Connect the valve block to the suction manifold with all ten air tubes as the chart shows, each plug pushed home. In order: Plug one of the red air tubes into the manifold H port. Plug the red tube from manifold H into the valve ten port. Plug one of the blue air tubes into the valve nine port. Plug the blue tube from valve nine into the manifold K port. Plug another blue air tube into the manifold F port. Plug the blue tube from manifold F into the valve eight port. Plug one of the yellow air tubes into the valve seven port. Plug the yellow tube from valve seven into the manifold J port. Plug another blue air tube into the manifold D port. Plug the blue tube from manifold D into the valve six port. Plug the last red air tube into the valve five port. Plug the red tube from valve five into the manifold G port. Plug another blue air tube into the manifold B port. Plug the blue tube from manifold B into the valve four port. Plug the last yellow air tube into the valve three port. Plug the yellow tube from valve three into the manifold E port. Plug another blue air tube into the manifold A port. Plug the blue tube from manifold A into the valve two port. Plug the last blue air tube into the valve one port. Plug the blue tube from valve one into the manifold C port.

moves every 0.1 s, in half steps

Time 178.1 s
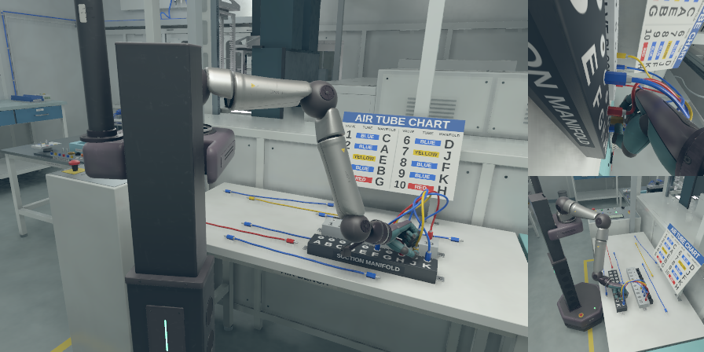C517 R611626482580556477539480590000t511537605i518557608m506546562r490543556l478542551e536523501

R489526498501500487500
R490524496508500488500
R491524495513500498500
R494520495512500505500
R494522498503500508500
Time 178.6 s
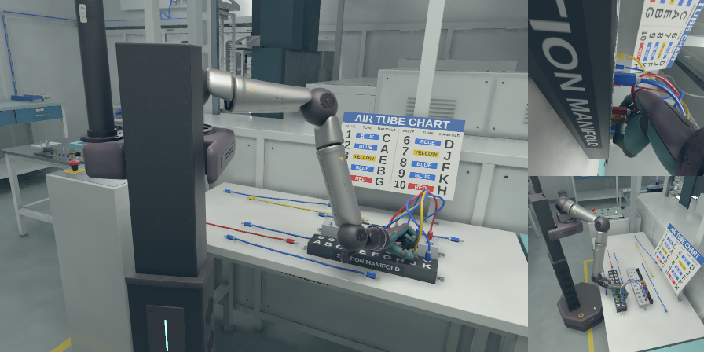C517 R610627482583552480538473589000t510538605i518557608m506546562r490543556l478542551e537527499

R494522500493500507500
R494522500490500505500
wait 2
R493522499
hold
R500502500500500500500
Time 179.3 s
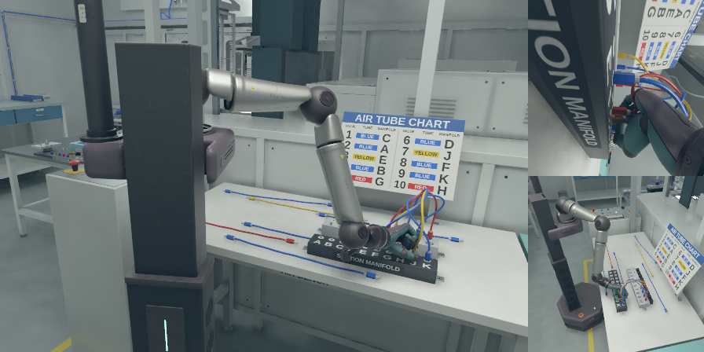C517 R611628482582553479538476589000t510538604i518557608m506546562r490543556l478542551e537526500

R497506500499500501500
R494508500
R493506499496500502500
R493502499
hold
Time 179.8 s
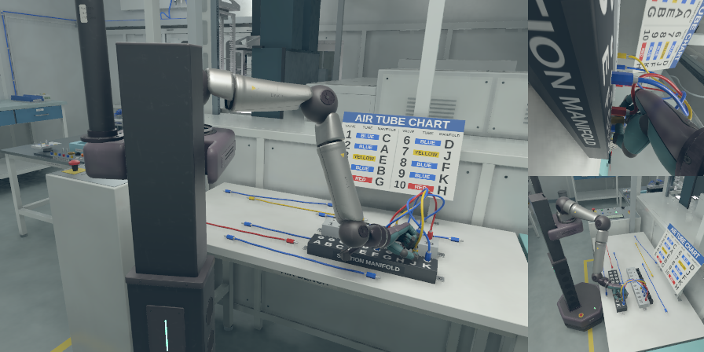C517 R611627482581554478539477589000t511537605i518557608m506546562r490543556l478542551e536525500

hold
R493502499
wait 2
Rt509521486i505479484m500499501r500499501
R494504500t508511495i502489492m500499505r500500503l501498502
Rt506498500i500503498m500500507r500497506l500499505
R496506499t505492503i499508500m500499510r500498508l500498505
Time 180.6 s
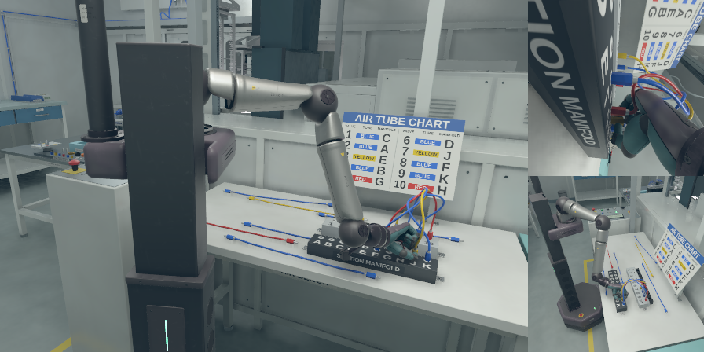C517 R610628482581554478539478589001t514535606i518559608m507545568r490541560l478540554e536525500

R494506500t506492503i499508500r500498508
R494500500t504492502i499506500r500500506l500500502
R490496502t504495500i500502500m500500503r499500505l500500502
R485490502i500499500
R477484499t504498499l500500502
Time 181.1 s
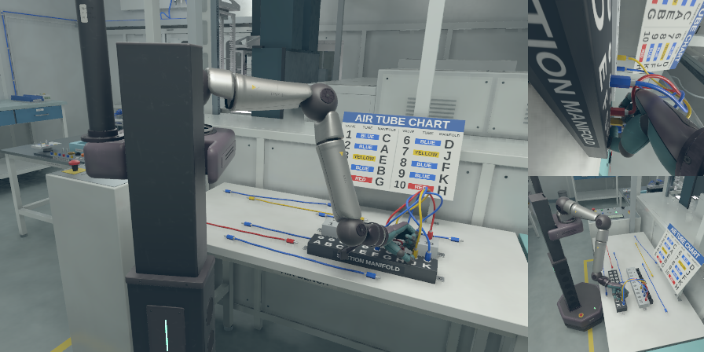C517 R609627482581554478539478589011t517528607i517566608m507543575r490540568l478539558e536524501

R473480492r500500499l501500501
R470480476501498499500t500501500m500500499l501500501
R470484458501496499500t498502500r501500498
R471488439500492500500
R470490431500488500500
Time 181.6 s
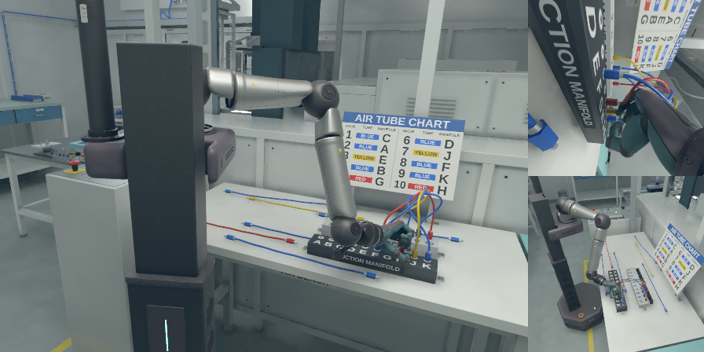C517 R603623476582554481536478591011t518529606i517566608m507543574r490540567l479539559e537522500

R473490431500488500500r500500499
R475494438500488500500
R482494454
R487496470500494500500
R492496485
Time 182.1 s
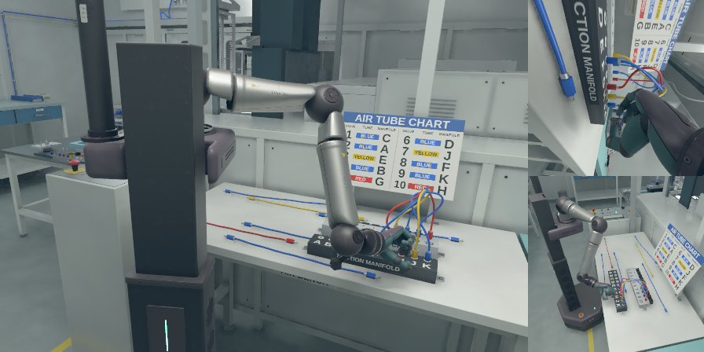C517 R599622465583554486530478593010t518529606i517565608m507543574r490540566l479539559e539525493

hold
hold
hold
Rt500497500i500503500
hold
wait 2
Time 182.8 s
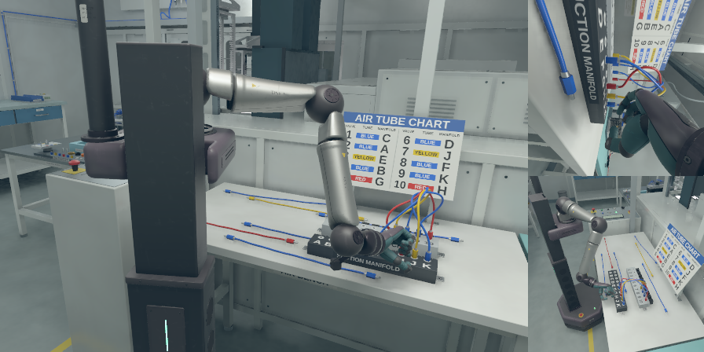C517 R599622465583554486530478593014t518526606i517567608m507543574r490540566l479539559e539525492

R499496499
R496484502500504503500
R496466504500508506500
R494432513501518514500
R493400517503528521500
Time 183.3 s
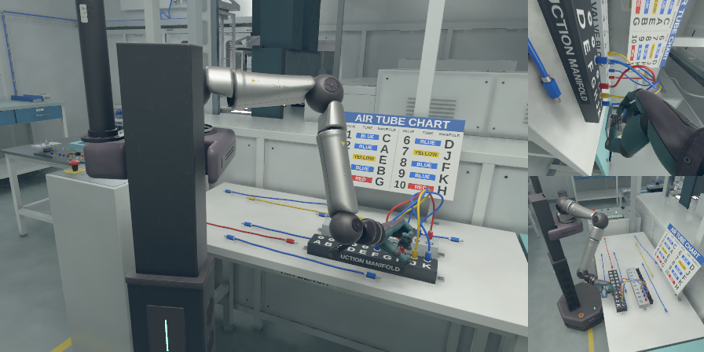C517 R598615465579558481537479591014t518526606i517568608m507543574r490540566l479539559e538518495

R489374522505534528500
R484364524506534532500
R479366527509530532500
R474372530512522529500
R468386533514514526500
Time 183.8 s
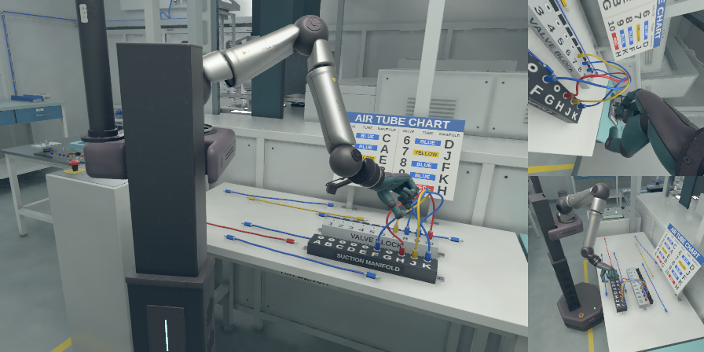C517 R594588471559575471559485579014t518526606i517568608m507543574r490540566l479539559e528482506

R468400533517506523500
R473424527515502516500
R481448518512500511500
R489472509
hold
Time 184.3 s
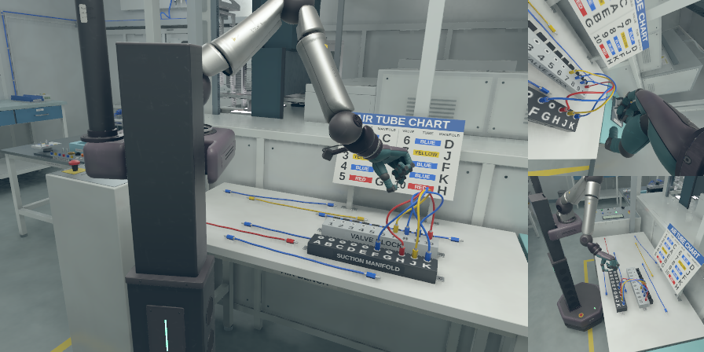C517 R589575476551583477562484577014t518526606i517568608m507543574r490540566l479539559e518463504

hold
R497498500
hold
B500501499
B497505490
B493513475
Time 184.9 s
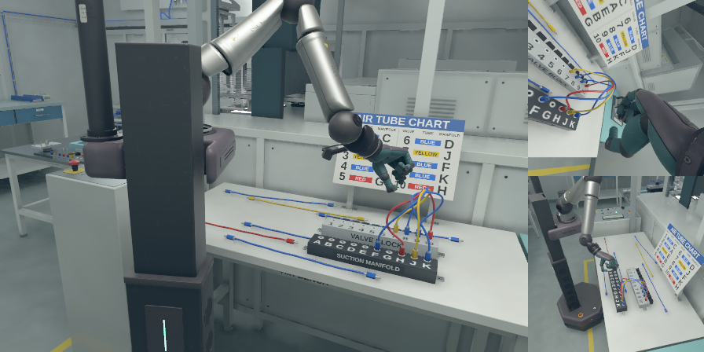C517 R588575473550583476563484576014t518526606i517568608m507543574r490540566l479539559e517463503

B489522457
R494496495 B487530444
B485534435
B484536432
B484534434
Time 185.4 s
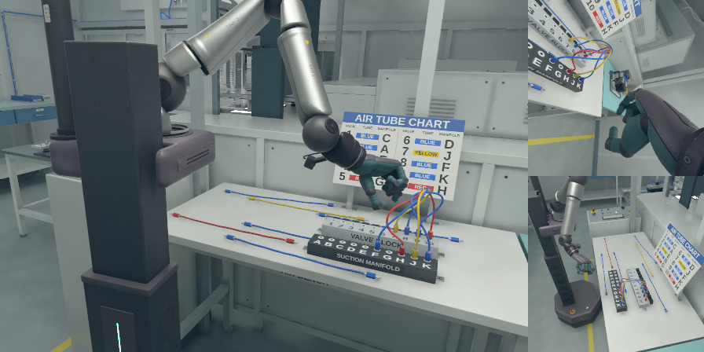C517 R570575438544583466578484560014t518526606i517568608m507543574r490540566l479539559e508463485

B486530443
B490522456
B494513474
hold
hold
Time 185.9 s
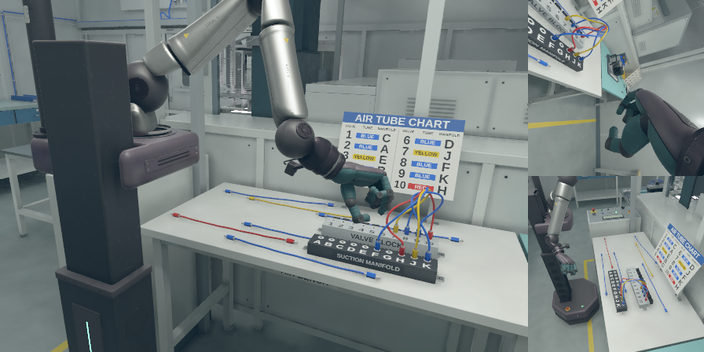C517 R558575422540583461584483551014t518526606i517568608m507543574r490540566l479539559e501463473

hold
hold
hold
hold
R500500506
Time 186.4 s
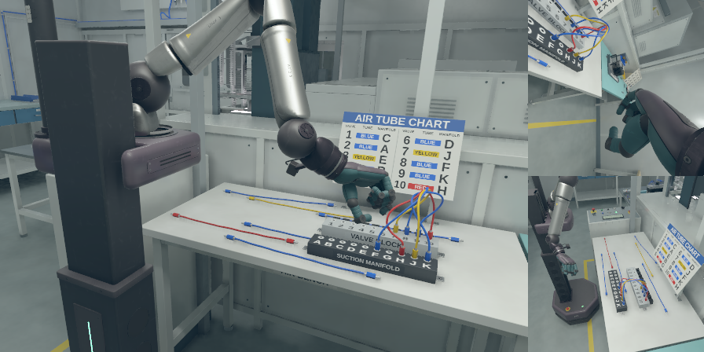C517 R559575423540583461584484551014t518526606i517568608m507543574r490540566l479539559e501463473

R503508525502496501500
R508518555506492502500e504510523
R511532592510488506500e505516541
R513544630513482510500e504520560
R507556666514478512500e502526576
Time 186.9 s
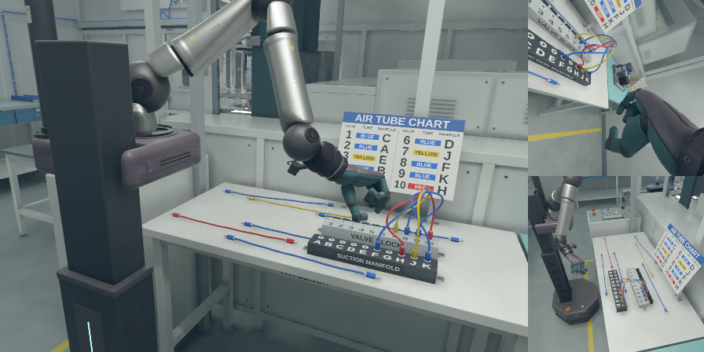C517 R561581440539587469580484557014t518526606i517568608m507543574r490540566l479539559e502465479

R495566696517474516500e499532590
R477574721519470518500e492536602
R455580736520468521500e483542614
R430584746521466523500e473546621
R404586746519466527500e461548624
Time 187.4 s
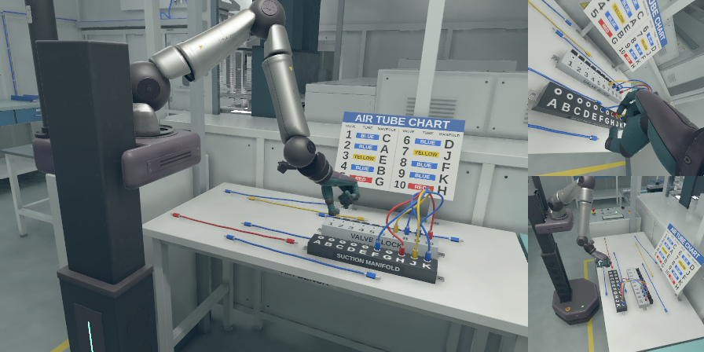C517 R554598489530595490568486572014t518526606i517568608m507543574r490540566l479539559e499473502

R378586736516466530500e449548624
R355584718513468531500e437548619
R341578695512468530500e430548612
R332572668508470529500e426546600
R334566641504474527500e424542588
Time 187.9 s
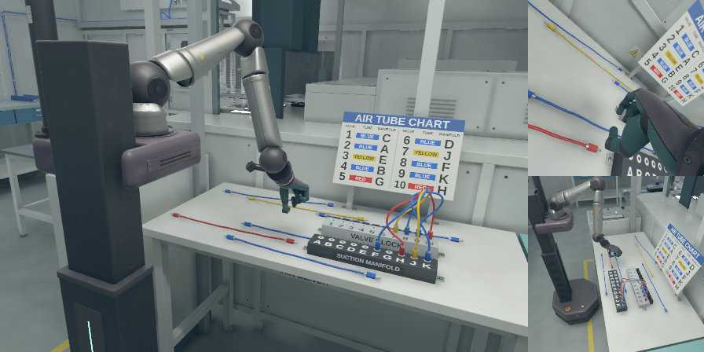C517 R525615531511599502553492584014t518526606i517568608m507543574r490540566l479539559e486483527

R343558612503478525500e427538574
R359548584502480522500e435534560
R381538560502484518500e442528548
R408526541499488514500e454520533
R441518524499492508500e470514522
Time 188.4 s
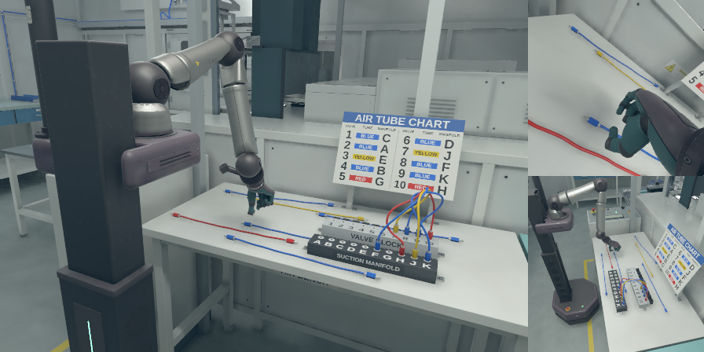C517 R494626550494600503541500591014t518526606i517568608m507543574r490540566l479539559e472490540

R470508512e485506511
R488502504501498503500e497504503
R498500499
hold
hold
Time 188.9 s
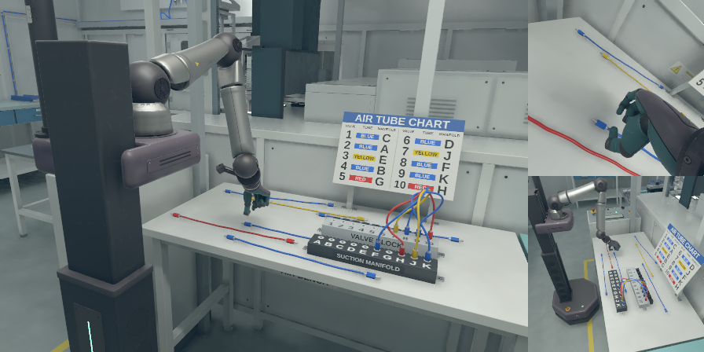C517 R491626551493600503540500592014t518526606i517568608m507543574r490540566l479539559e470491541

hold
hold
R501498496
R502500494
hold
R501500496
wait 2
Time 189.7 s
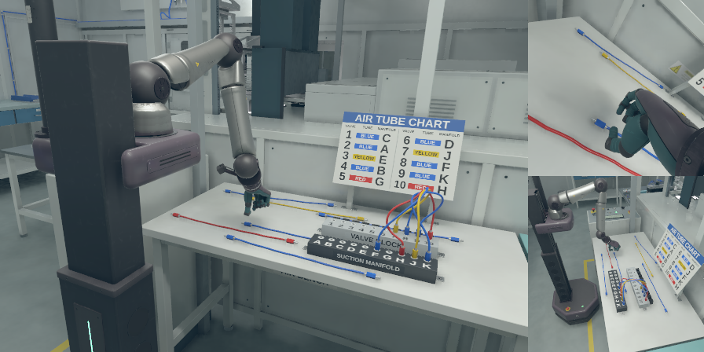C517 R492626551493600503540500592014t518526606i517568608m507543574r490540566l479539559e471491541

R496512500500502500500
R493528501
R488548502500504500500
R490558503
R492556499
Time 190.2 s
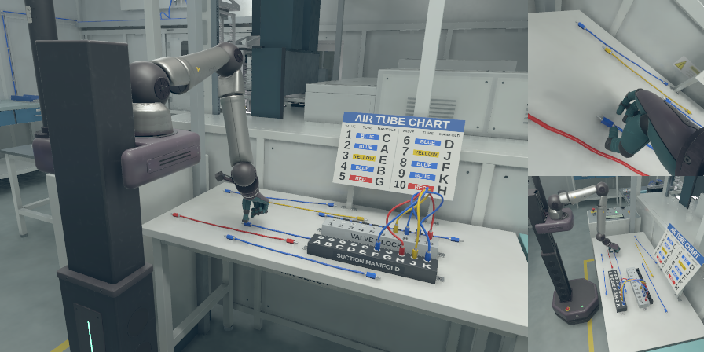C517 R490635552493600503542500591014t518526606i517568608m507543574r490540566l479539559e471498543

R496546499500502500500
R498530499
R501516498
R501506498
R499502497
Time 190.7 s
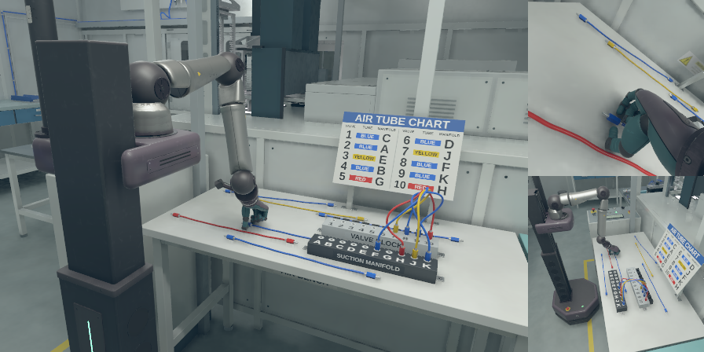C517 R490640552493600503542500591014t518526606i517568608m507543574r490540566l479539559e472505544

hold
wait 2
R501500498t500505500i500495500
hold
Ri501495500
Ri501495500
